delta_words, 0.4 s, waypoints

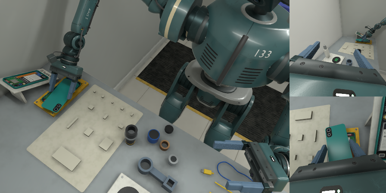R -257 723 516, -25 74 -62, -93 0 38, 72. L 245 497 176, -100 7 4, 7 36 93, 110. Base. Camera 773, 9 81 58, 99 -11 0

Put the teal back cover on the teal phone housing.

R left 7 down 7 away 25 cw 9 close 3 L right 0 B500500500
